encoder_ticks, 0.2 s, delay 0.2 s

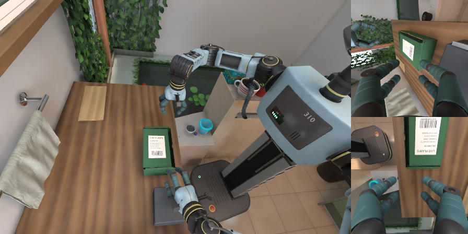R joints 67 53 -58 104 79 -106 57, 476 -249 194, 0 0 -100, 98 -20 0, 50, tips 18 -33 131, 19 33 131, -19 33 131, -19 -33 131. L joints 77 40 -93 78 -36 46 93, 552 36 157, 6 -87 -49, 9 49 -87, 39, tips 18 28 131, 19 -28 131, -19 -28 131, -19 28 131. Torso joints 728. Base. Camera 707 202 743, -33 -56 -76, -94 30 18
2814,2649,1384,3228,2952,848,2696,50,18,-33,131,19,33,131,-19,33,131,-19,-33,131,2919,2509,989,2940,1642,2571,3102,39,18,28,131,19,-28,131,-19,-28,131,-19,28,131,728,0,0,2048

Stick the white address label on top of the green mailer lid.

done
